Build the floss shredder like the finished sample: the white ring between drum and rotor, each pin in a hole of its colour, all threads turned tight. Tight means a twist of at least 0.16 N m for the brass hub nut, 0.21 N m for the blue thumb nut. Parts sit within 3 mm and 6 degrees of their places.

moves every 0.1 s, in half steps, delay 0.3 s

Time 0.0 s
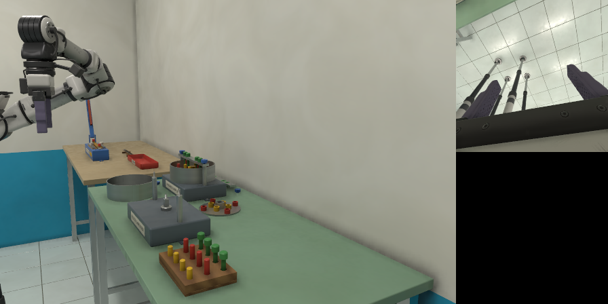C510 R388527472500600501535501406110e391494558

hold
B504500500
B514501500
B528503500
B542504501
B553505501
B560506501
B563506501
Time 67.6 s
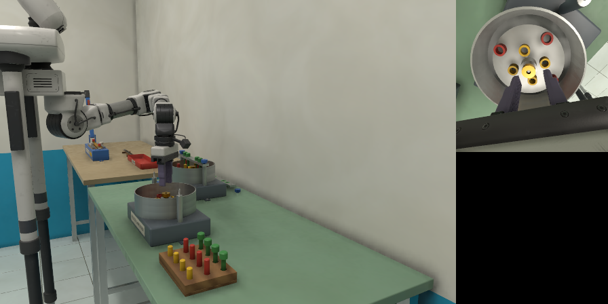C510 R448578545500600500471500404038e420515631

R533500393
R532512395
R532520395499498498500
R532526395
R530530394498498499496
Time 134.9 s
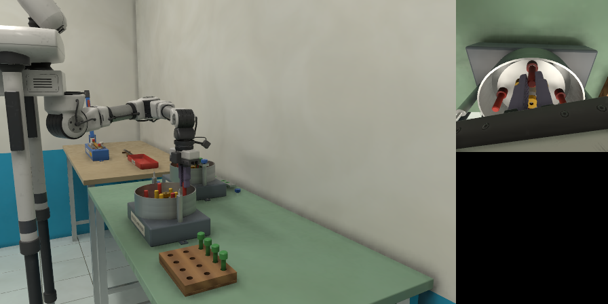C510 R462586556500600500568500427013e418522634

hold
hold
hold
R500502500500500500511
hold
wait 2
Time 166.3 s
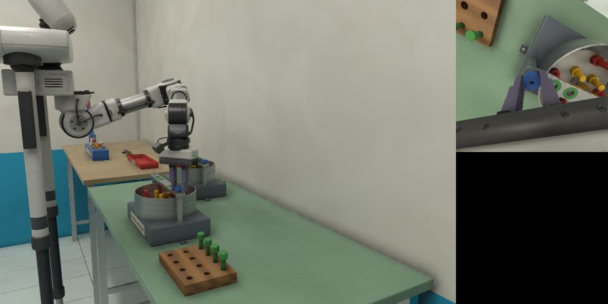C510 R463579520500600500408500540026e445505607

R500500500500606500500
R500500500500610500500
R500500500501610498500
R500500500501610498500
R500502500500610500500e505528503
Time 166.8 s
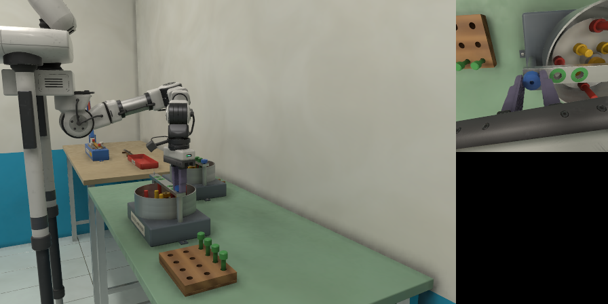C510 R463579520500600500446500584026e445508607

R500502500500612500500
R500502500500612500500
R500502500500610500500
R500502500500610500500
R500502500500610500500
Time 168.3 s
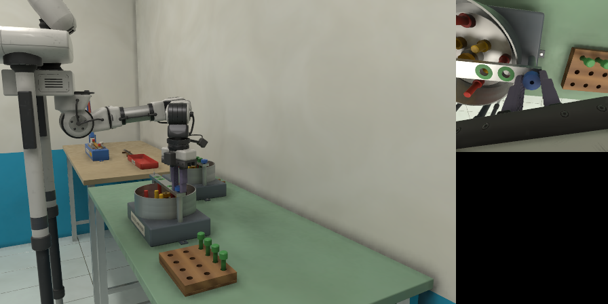C510 R463579520500600500567500425026e448521608

R500502500500610500500
R500502500500610500500
R500502500498612499500
R500502500498612499500
R500502500500610500500
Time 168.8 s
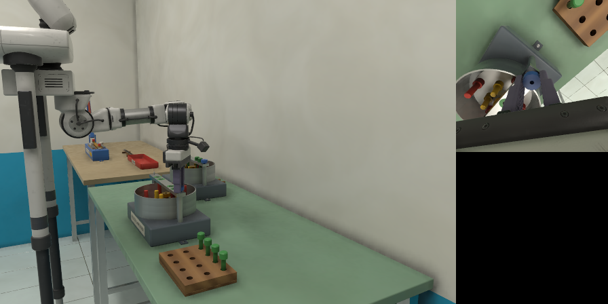C510 R463579520500600500475500403026e448525608

R500502500500602500500
R500502500500566500500
R500502500500526500500
hold
hold
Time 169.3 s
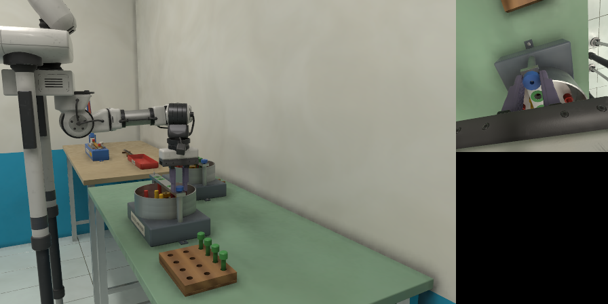C510 R463579520500600500407500464026e448527608

R499502498500500500510
hold
hold
R500500500
R500498500500492500500
R500498500500456500500
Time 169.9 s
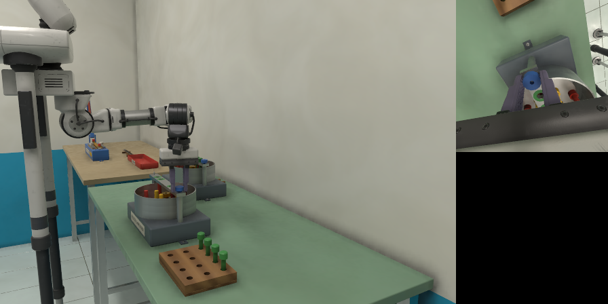C510 R463579520500600500405500469034e448527608

R500500500500416500500e499500504
R499500502500396500500
R501500502500392500500
R502500501500390500500
R500500500500390500500
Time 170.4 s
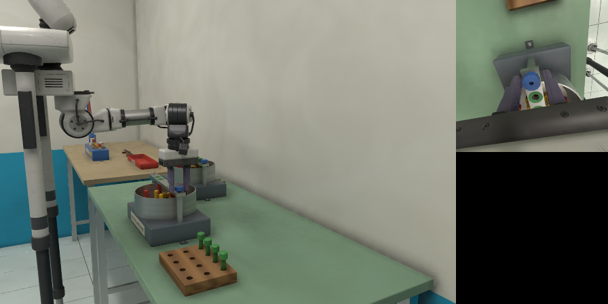C510 R463579519500600500419500442036e448527608

R500500500499392502500
R500500500499392502500
R500500500500390500500e501494498
R500500500500390500500
R500500500499390502500
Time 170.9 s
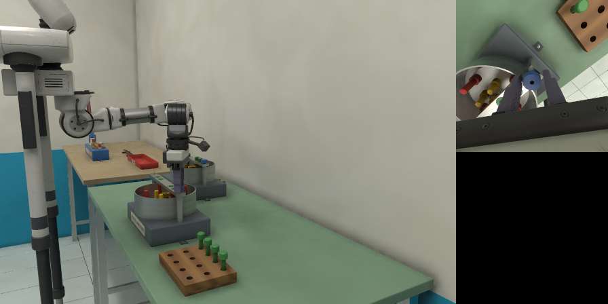C510 R463579520500600500503500400036e448524608

R500500500499390502500
R500500500500392500500
R500500500500392500500
R500500500499392502500
R500500500499390502500
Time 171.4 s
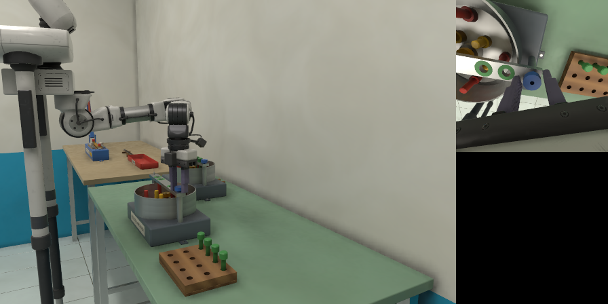C510 R463579520500600500585500447036e448522608

R500500500500390500500
R500500500500390500500e498492499
R500500500500392500500
R502500501499392502500
R502500501499390502500
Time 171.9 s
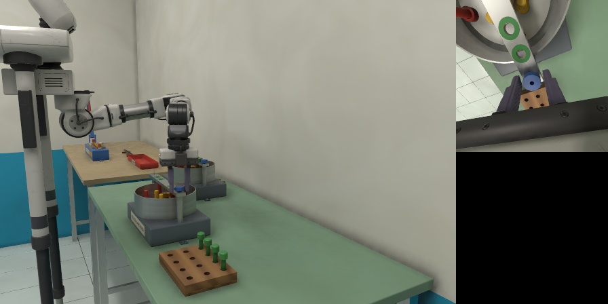C510 R463579520500600500591500541036e447517608

R500500500500390500500
R500500500500390500500
R500500500502392501500
R500500500499392502500
R500498500499390502500
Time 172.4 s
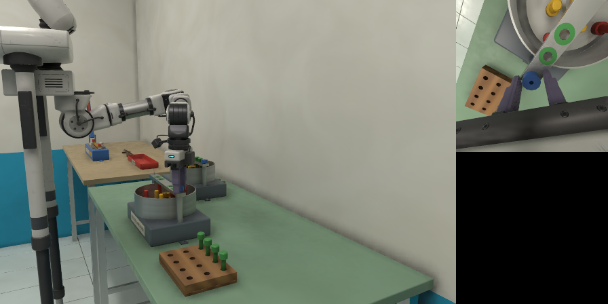C510 R463579520500600500517500599036e447514608

R500500500500390500500e496482499
R500500500500398500500
R500500500500436500500
R500500500500474500500
R500500500
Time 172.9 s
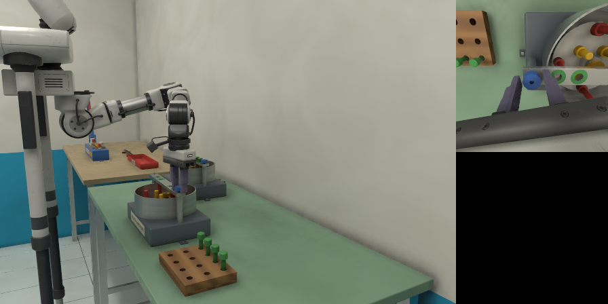C510 R463579520500600500427500569036e446508607

R500500500500500500479
hold
hold
hold
hold
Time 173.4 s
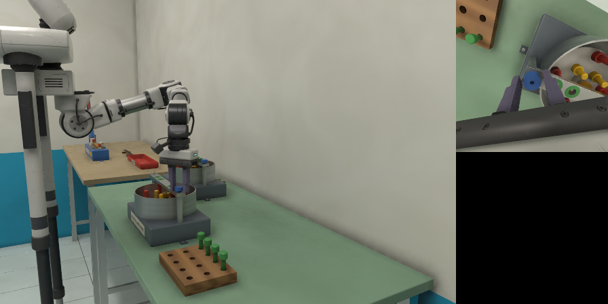C510 R463579520500600500410500544036e445506607

hold
R500500500500508500500
R500500500500544500500
R500500500500584500500
R500500500500604500500
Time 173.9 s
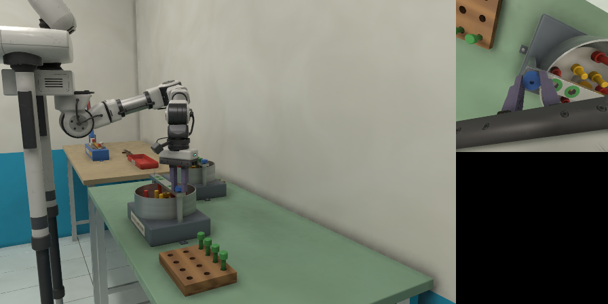C510 R463579520500600500411500545026e445506607

R500500500500608500500
R500500500500608500500
R500500500501610498500
R500500500501610498500
R500500500500610500500
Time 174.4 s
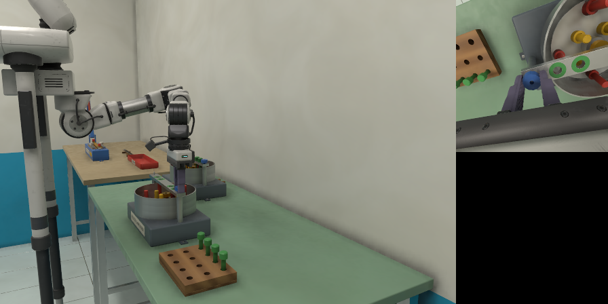C510 R463579520500600500468500595026e446510608

R500500500500608500500
R499500502500608500500e503524503
R499500502500610500500
R499500502500610500500
R500500500500608500500
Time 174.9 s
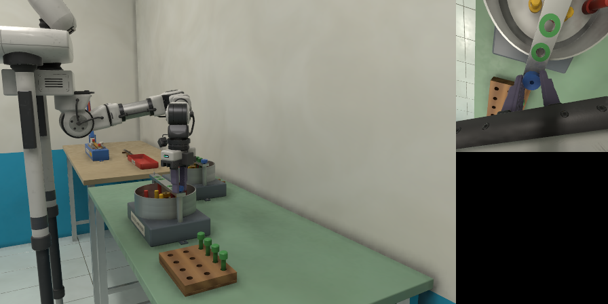C510 R463579519500600500561500579025e447515608

R500500500500608500500
R499500502498610499500
R499500502498610499500
R499500502499610498500
R500500500501608498500
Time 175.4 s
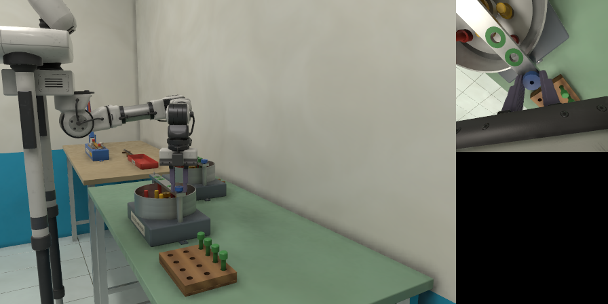C510 R463579519500600500600500493025e448520608

R500500500501608498500
R500500500499610498500
R500500500498610499500
R500500500498610499500e501518502
R500500500498608499500
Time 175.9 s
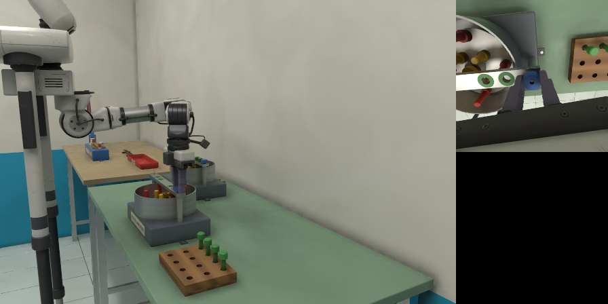C510 R463579520500600500550500413025e448522608

R500500500498608499500
R500500500498610499500
R500500500498610499500
R500500500498610499500
R500502500500602500500
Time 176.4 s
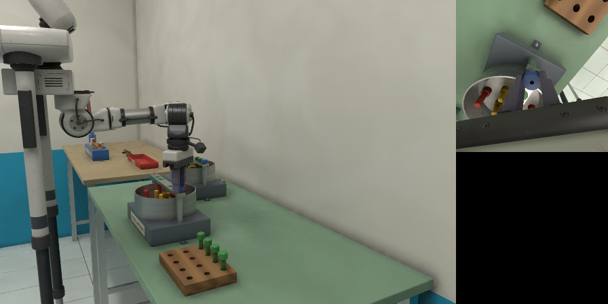C510 R463579520500600500456500410025e448526608

R500500500500566500500
hold
hold
hold
R500500500500500500510
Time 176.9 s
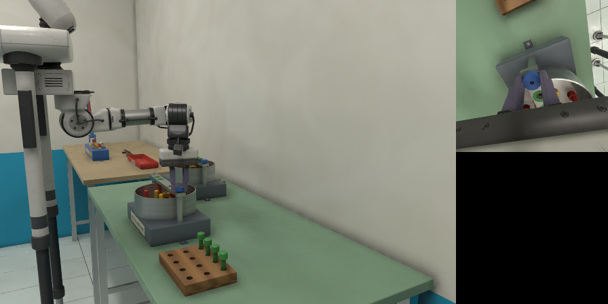C510 R463579520500600500405500468025e448527608

hold
hold
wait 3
R500500500500476500500
R500500500500436500500e500504500
R500500500500404500500
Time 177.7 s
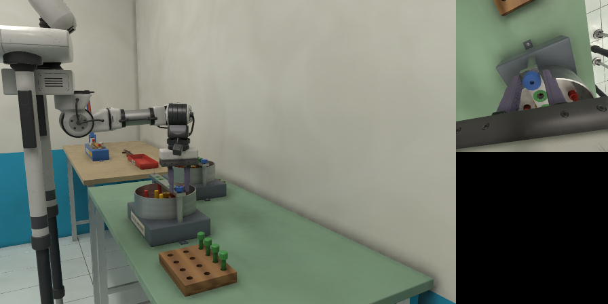C510 R463579520500600500405500468035e448527608

R500500500500392500500
R500500500500390500500
R500500500499390502500
R500500500499392502500
R500500500500392500500
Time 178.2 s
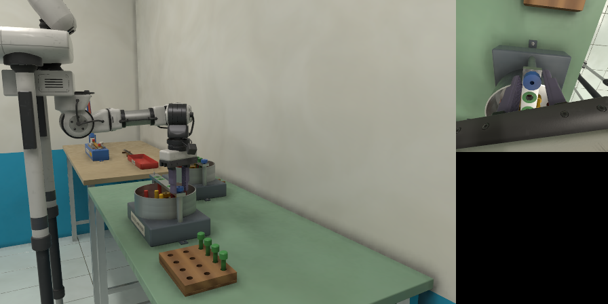C510 R463579520500600500439500421035e448526608

R500500500500390500500e500494500
R500500500500390500500
R502500501500390500500
R500500500500392500500
R500500500499392502500
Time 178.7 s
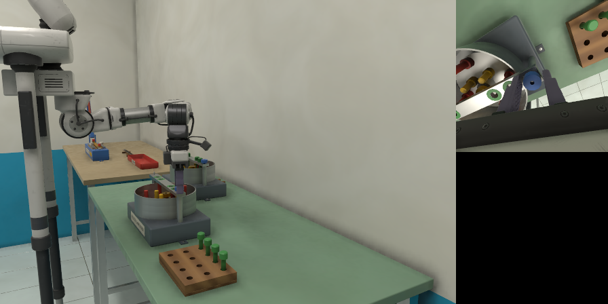C510 R463579520500600500532500405035e448524608

R500500500499390502500
R500500500500390500500
R500500500500392500500e498492499
R500500500500414500500
R500500500500456500500
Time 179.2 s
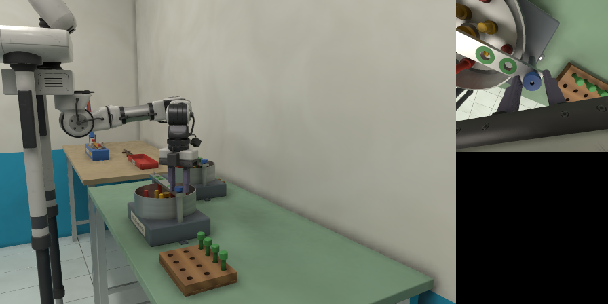C510 R463579520500600500597500474035e448521608

R500498500500488500500
hold
R500500500500500500480
hold
hold
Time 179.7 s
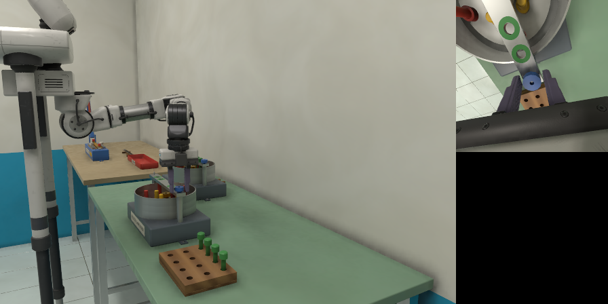C510 R463579520500600500595500532035e447519608

hold
hold
hold
R500500500500524500500
R500500500500566500500
R500500500500598500500
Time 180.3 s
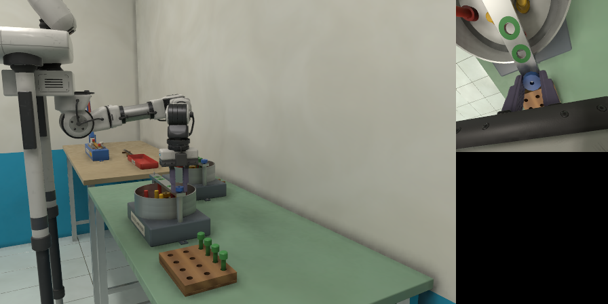C510 R463579520500600500595500532025e447519608

R500500500500610500500
R500500500500610500500
R500500500500610500500
R500500500500610500500
R500500500498612499500
